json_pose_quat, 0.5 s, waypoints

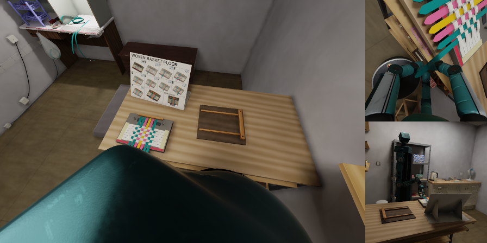R 48 326 41, 43 27 -86, 82 -51 26, 14, tips 0 -16 152, 12 7 151, -14 8 153. Base. Head 44 58. Camera 79 48 766, 38 37 -85, 70 -71 0
{"arm": {"position": [0.048, 0.326, 0.041], "rotation": [0.002, -0.827, -0.497, -0.264], "gripper": 0.014, "thumb": [0.000, -0.016, 0.152], "index": [0.012, 0.007, 0.151], "middle": [-0.014, 0.008, 0.153]}, "base": [0.000, 0.000, 0.000], "head": [0.776, 1.016]}

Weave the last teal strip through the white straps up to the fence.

{"arm": {"position": [0.085, 0.348, 0.042], "rotation": [0.002, -0.827, -0.496, -0.265], "gripper": 0.011, "thumb": [0.000, -0.015, 0.151], "middle": [-0.012, 0.007, 0.152]}}
